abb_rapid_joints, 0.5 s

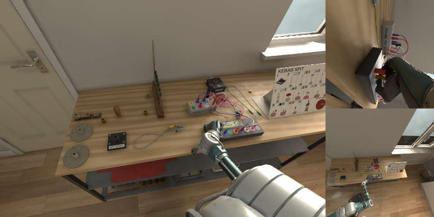R joints -22 27 10 100 -34 -62 18, 328 -532 46, -26 -76 -59, 94 -33 1, 0, tips 16 35 106, 19 57 108, 6 45 65, -10 42 58, -22 41 52. Torso joints 782. Base. Camera 117 -43 741, 57 -33 -75, -51 -86 0
MoveAbsJ [-22.0,27.3,9.9,100.4,-33.7,-61.8,18.2], vmax, fine, tool0;
g_MoveTo 0.3;
Set_thumb [15.6,35.5,105.7];
Set_index [18.6,57.0,108.4];
Set_middle [6.3,44.5,64.8];
Set_ring [-9.9,42.3,57.6];
Set_little [-21.9,40.7,51.7];
Set_torso [782.0];
Set_base [0.0,0.0,0.0];

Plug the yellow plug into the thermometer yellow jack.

MoveAbsJ [-22.5,27.8,10.9,102.4,-30.3,-62.6,16.7], vmax, fine, tool0;
g_MoveTo 16.5;
Set_thumb [16.8,25.7,106.6];
Set_index [16.7,69.1,107.3];
Set_middle [6.2,44.2,77.0];
Set_ring [-9.9,40.3,65.6];
Set_little [-21.2,39.5,58.3];
Set_base [-0.1,-0.2,0.0];
